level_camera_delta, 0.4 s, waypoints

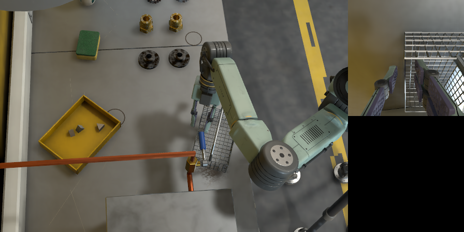R 151 1430 697, -10 91 -41, 97 0 -25, 30. Camera 1475, 4 89 45, 100 -5 0

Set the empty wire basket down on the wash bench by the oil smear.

R500499500500500500514
